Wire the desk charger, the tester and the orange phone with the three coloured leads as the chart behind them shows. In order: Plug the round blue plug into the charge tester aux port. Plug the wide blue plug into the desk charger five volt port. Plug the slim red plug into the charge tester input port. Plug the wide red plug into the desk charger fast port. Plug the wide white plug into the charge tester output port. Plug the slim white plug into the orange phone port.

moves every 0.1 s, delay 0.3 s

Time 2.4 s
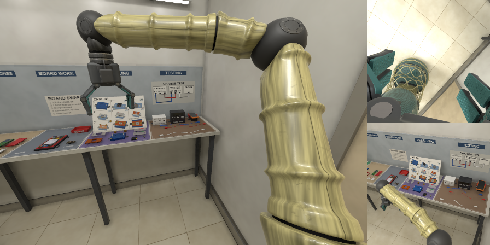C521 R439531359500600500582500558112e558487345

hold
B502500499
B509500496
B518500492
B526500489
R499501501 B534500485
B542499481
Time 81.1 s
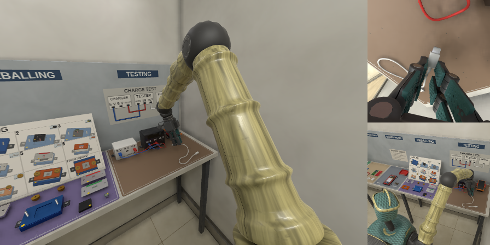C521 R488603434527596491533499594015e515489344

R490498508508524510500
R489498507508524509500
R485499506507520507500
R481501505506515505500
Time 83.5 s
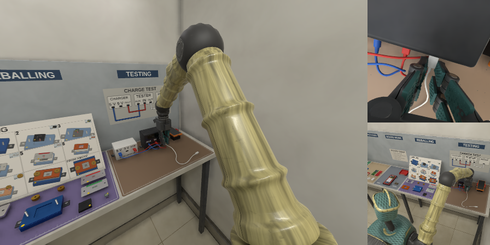C521 R468605441500600500580500560015e510490344

R493500508
R495500506
hold
hold
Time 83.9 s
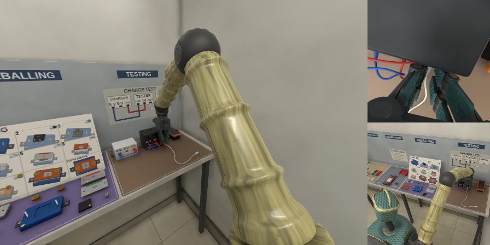C521 R467605442501600498580500560015e508492345

R498500502
R500500498
R501500498502500501500
hold
R501500498
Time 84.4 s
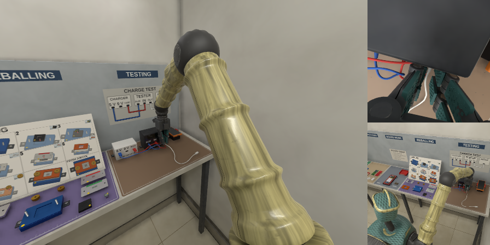C521 R467605442500600499580500560015e509491344

hold
R501500498500500500510
R501499498500500500509
R500499499
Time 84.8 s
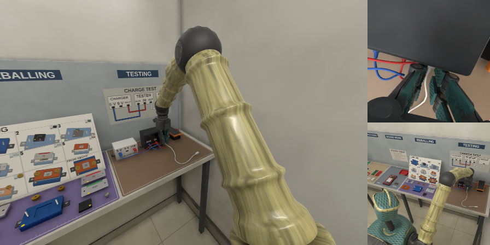C521 R468605442500600500580500560015e509491344

hold
R500498500
R501489498500502500500
R504480495500506500500
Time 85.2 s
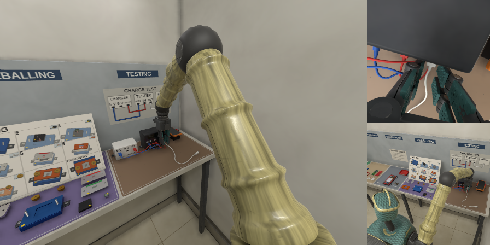C521 R468605441500600500580500560024e509491344

R515480491500515500500
R526487487500525500500
R532494487500530500500
R531497488500531500500
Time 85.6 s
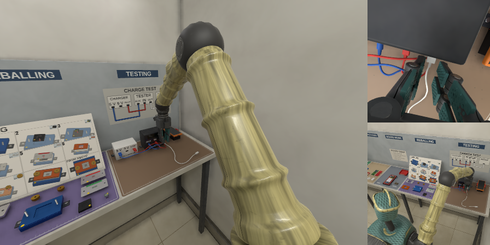C521 R469600440500600500584500554024e510487340

R529500489500530499500
R529500489500530499500
R528499490500530500500
R528499490500530500500
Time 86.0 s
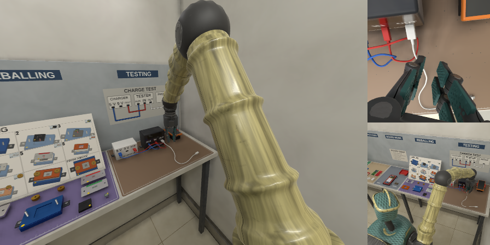C521 R482597435499600501599501512024e509482332

R529500490500530499500
R529500489500530499500
R530499488500530500500
R532501488500530500500
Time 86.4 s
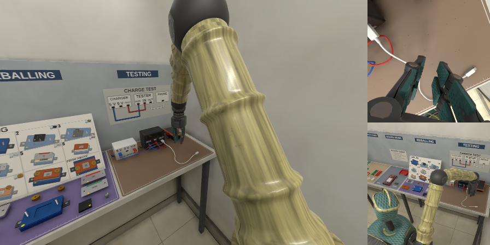C521 R495597431499600501595501467024e505479326

R531509489499526500500
R526518491499521499500
R516522494500512499500
R505519497
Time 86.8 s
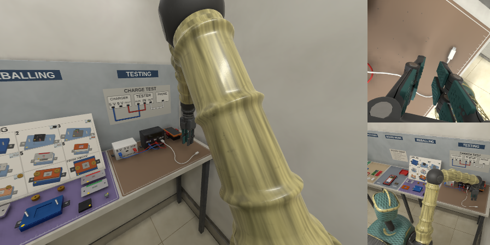C521 R508598426499600501571501430024e503478323

R501510499
R500504500
Re497502501
hold
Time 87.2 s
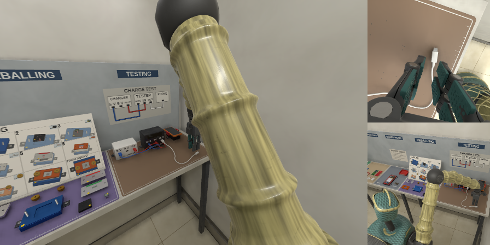C521 R514606424500600501560501420024e502480326

hold
R502504498500494500500
R505509495500488500500
R505512495500488500500
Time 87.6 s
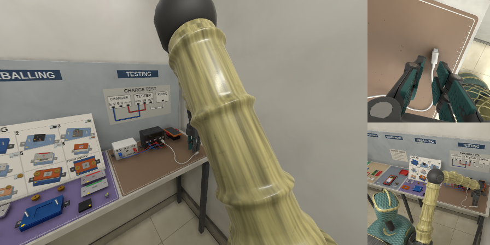C521 R514607424500600501560500420024e501481326

R502513497500490500500
R500513499
R500512499
R500507499
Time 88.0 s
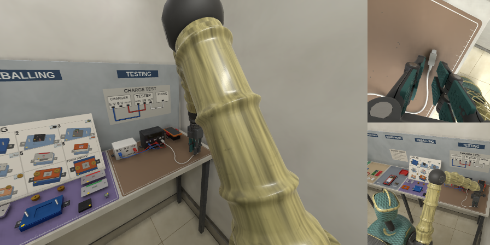C521 R516611423500600501571500430024e505480328

R500502499
hold
hold
R500501500500500500490
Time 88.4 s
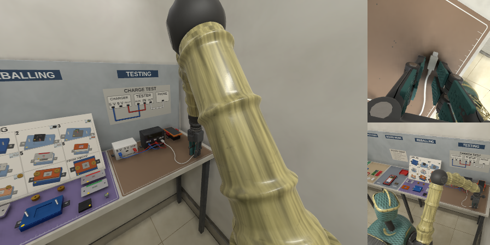C521 R516615423500600501573501432024e506481330

R500501500500500500490
R500501500500500500480
hold
hold
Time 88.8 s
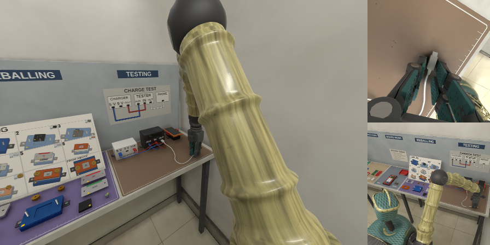C521 R516615423500600500573501432014e506481330

hold
R499496500
R499486500
R499474500500496500500
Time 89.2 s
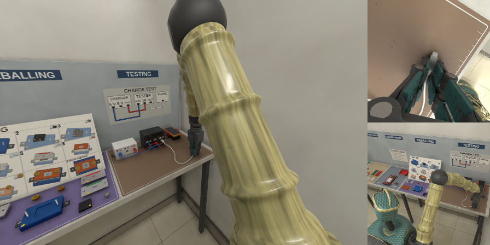C521 R516615422500600500573500432011e506481330

R499465501500488500500
R497466507500480500500
R492474516499475500500
R488485523499473500500
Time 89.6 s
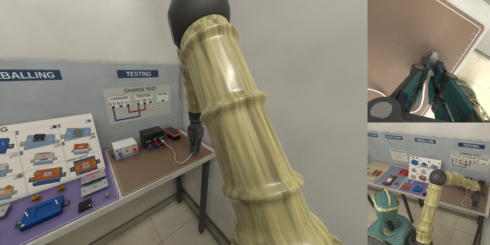C521 R516605423500600501578501438011e509477325

R486495526500472500500
R486499526501472500500
R487500525501472500500
R486500526500472500500
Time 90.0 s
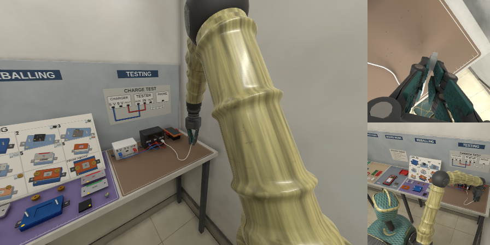C521 R511598431500600500596500473011e517478329

R486501526500472501500
R486501527500472501500
R486500527501472500500
R485504527501474500500
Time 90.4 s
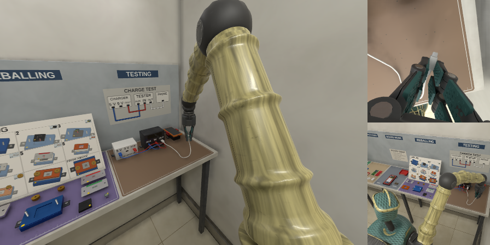C521 R505598443500600500599500515011e523483339

R485511525501476500500
R488515519500482501500
R492515511500490501500
R496510505501496500500
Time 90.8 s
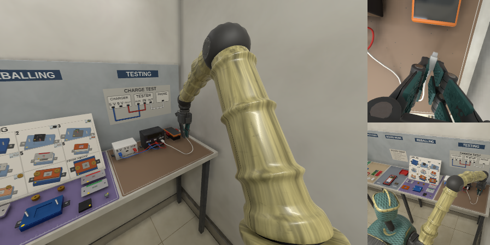C521 R498601455500600500584500555011e527491349

R498504501
hold
hold
hold
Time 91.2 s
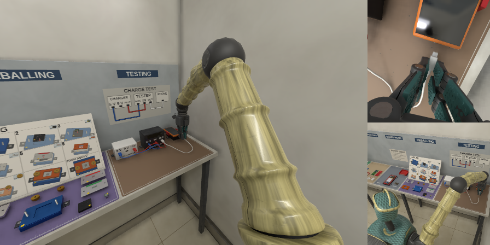C521 R497605458500600500580500560011e527495353

R497500501
R496500502
R496500502
R496500502
R496500503
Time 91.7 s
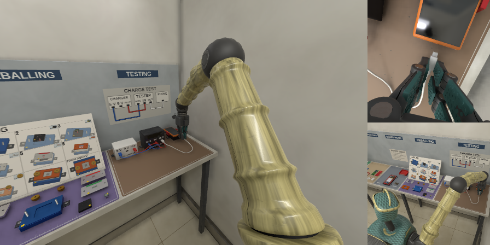C521 R496605458500600500580500560011e527495354

R497500504
R497500504
R497499504
R496499505
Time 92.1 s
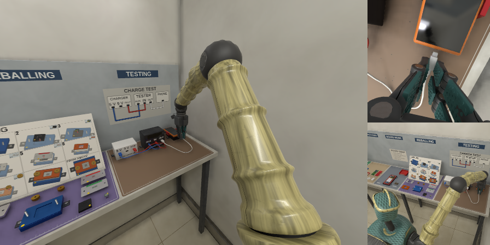C521 R495605459500600500580500560011e526496355

R495499506
R494499507501500501500
R493499508
R494500508
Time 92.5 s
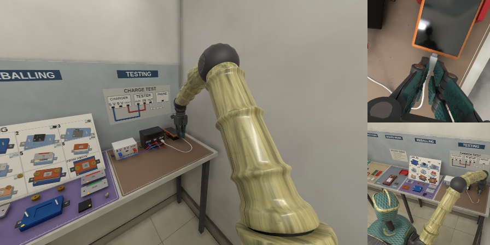C521 R494605461501600499580500560011e525498357

hold
hold
R498499502
R500499498
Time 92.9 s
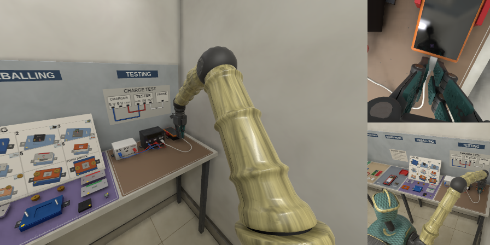C521 R493605462501600499580500560011e524499358

R501499498
R500499498
R501499498
hold
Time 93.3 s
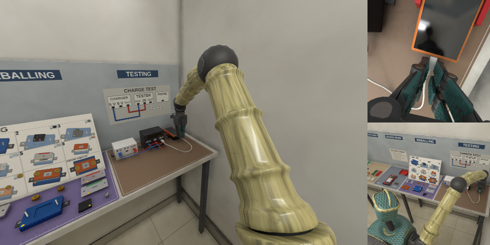C521 R494605461500600500581500559011e525498356

R501499498500500500511
hold
hold
hold
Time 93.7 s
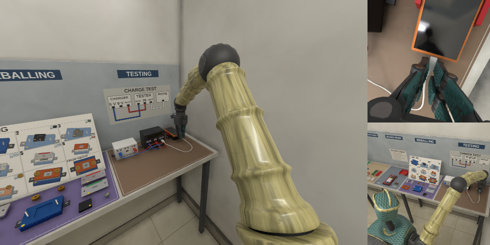C521 R494605461500600501580500559013e526497356

R500498500
R500489499
R501478496
R504467491
R509460486
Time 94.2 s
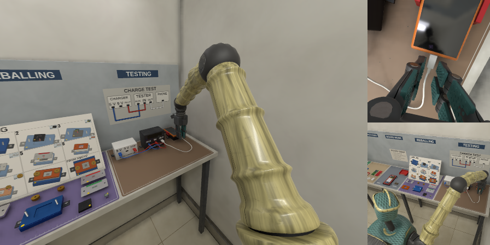C521 R494604461500600500580500559022e526497355

R514458480
R518461475e512473470
R520465471
R520469471
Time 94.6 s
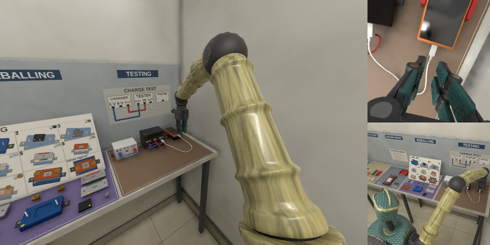C521 R497590456500600501580500559022e530488346

R517476476
R512484484
R505493492
R502498497
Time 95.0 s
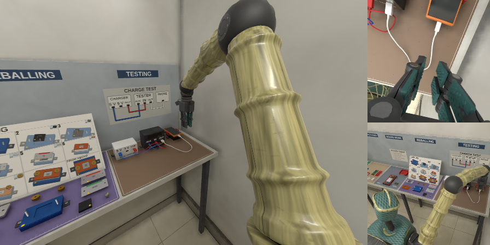C521 R506574444499600501580500560022e536477334

hold
hold
hold
R499500500
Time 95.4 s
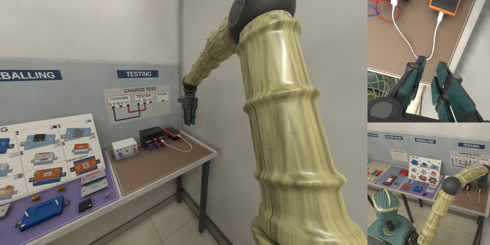C521 R508572442500600501580500559022e538476331

R498500500
R498500500
hold
hold
hold
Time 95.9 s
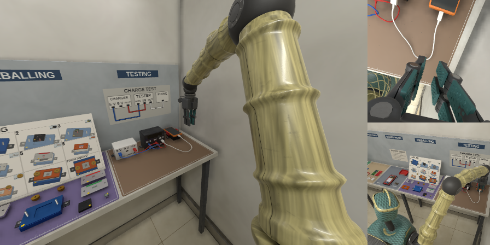C521 R508573442500600501580500560022e537476331

hold
hold
hold
hold
